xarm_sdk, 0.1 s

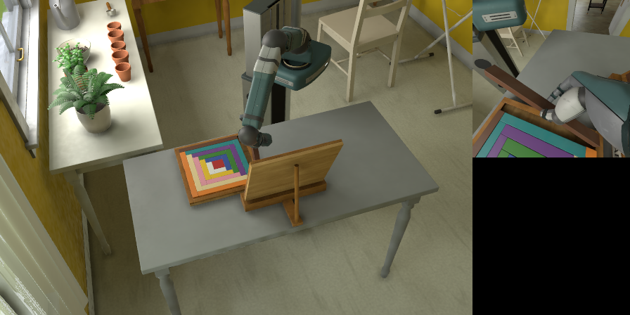R 140 -434 876, -62 16 -77, 56 78 -29, 9, tips 15 30 124, 15 64 126, 6 45 63. Base. Camera 974 -1524 2216, -45 53 -72, 79 61 -5
arm.set_servo_cartesian([140.1, -433.9, 876.4, -159.0, -34.9, 131.8])
arm.set_gripper_position(83)
arm.move_thumb(15.2, 29.9, 124.3)
arm.move_index(15.3, 63.9, 125.5)
arm.move_middle(6.4, 44.5, 63.1)
base.move(0.0, 0.0, 0.0)

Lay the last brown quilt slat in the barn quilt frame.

arm.set_servo_cartesian([137.5, -431.7, 854.4, -158.1, -32.1, 131.8])
arm.set_gripper_position(0)
arm.move_thumb(16.2, 36.4, 122.3)
arm.move_index(16.3, 56.4, 123.5)
arm.move_middle(6.4, 44.6, 63.2)
base.move(0.1, 0.0, 0.0)
